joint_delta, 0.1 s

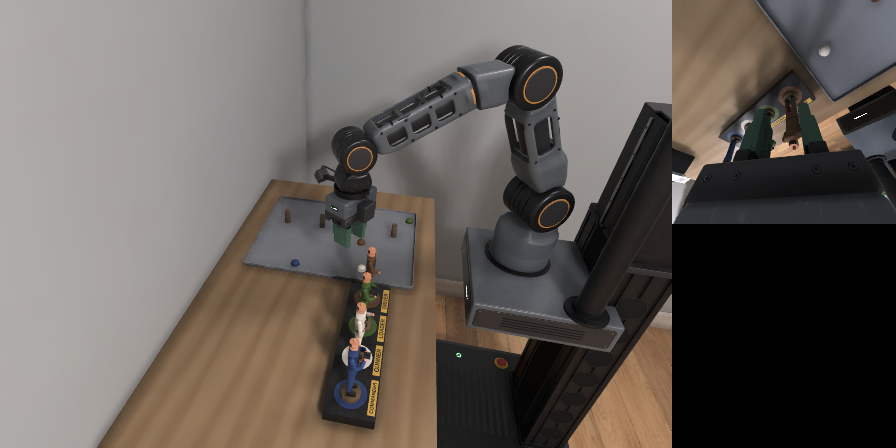R joints -28 19 97 1 65 58, 460 211 173, -1 1 -100, -51 -86 0, 35. Torso joints 475. Base. Camera 361 884 683, 15 -80 -58, -98 -21 3

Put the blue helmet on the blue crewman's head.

R550572448500479569500 B500500500
